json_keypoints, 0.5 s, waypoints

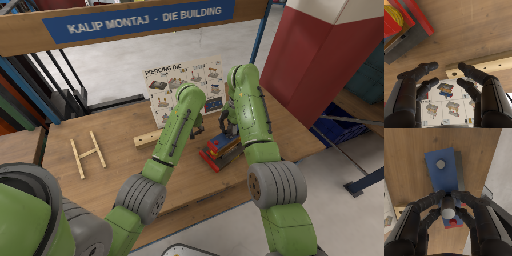R 579 -19 157, 0 0 -100, -74 -67 1, 10, tips 19 -12 146, 18 14 146, -18 12 146, -18 -11 145. L 572 150 126, 28 10 -96, -32 95 0, 37, tips 18 26 147, 18 -27 146, -18 -26 147, -18 26 146. Base. Camera 109 20 707, 62 16 -76, 25 -97 0
{"right": {"points": [579.7, -19.0, 276.7, 590.2, -9.3, 156.6, 568.2, -29.3, 156.7], "thumb": [19.3, -12.0, 146.4], "index": [18.4, 13.7, 146.5], "middle": [-18.4, 12.1, 146.0], "ring": [-18.4, -11.0, 145.4]}, "left": {"points": [538.3, 138.4, 240.4, 562.5, 177.0, 125.8, 580.9, 123.2, 125.6], "thumb": [18.3, 26.3, 146.6], "index": [18.4, -26.5, 146.4], "middle": [-18.4, -26.5, 146.6], "ring": [-18.4, 26.4, 146.5]}, "base": [0.0, 0.0, 0.000]}

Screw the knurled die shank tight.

{"right": {"points": [579.8, -19.3, 276.9, 588.7, -23.6, 156.9, 570.9, -14.6, 156.9], "thumb": [18.3, 1.0, 140.4], "index": [18.4, -6.3, 137.5], "middle": [-18.4, -6.0, 138.0], "ring": [-18.4, 5.0, 138.4]}, "left": {"points": [538.3, 138.4, 240.3, 562.5, 177.0, 125.7, 580.9, 123.3, 125.6], "thumb": [18.3, 27.0, 146.7], "index": [18.4, -26.8, 146.0], "middle": [-18.4, -26.0, 146.7], "ring": [-18.4, 26.0, 146.6]}, "base": [0.1, -0.2, 0.000]}
